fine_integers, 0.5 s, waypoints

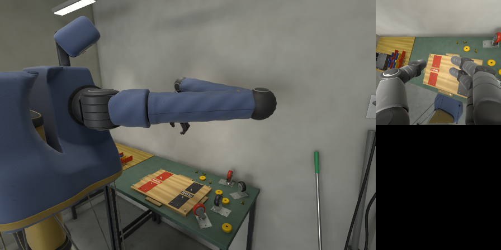R 651 -68 486, 46 43 -78, 21 -90 -38, 56, tips 0 -40 177, 15 38 178, -15 38 178. Base. Camera -248 -880 826, 75 61 -26, 63 -78 -1
65054,-6783,48621,-26077,-1509,-7064,5553,0,-4002,17685,1517,3802,17815,-1517,3801,17815,0,0,0

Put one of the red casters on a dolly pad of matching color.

60500,-18160,33867,-28135,5073,-4330,5584,0,-4029,17690,1517,3834,17821,-1517,3834,17821,2,-3,1
